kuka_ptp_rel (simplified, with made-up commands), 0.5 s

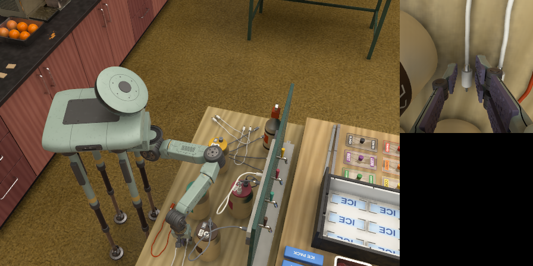R joints 19 102 94 111 85 89 -28, 385 -439 26, 14 4 -99, -97 20 -13, 27. Torso joints 540. Base. Camera 487 -1330 1822, 0 67 -75, 100 -4 -4

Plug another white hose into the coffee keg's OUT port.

PTP_REL {A1 0.09, A2 -0.16, A3 0.25, A4 -0.04, A5 0.18, A6 -0.13, A7 -0.05}
GRIP(0.0)
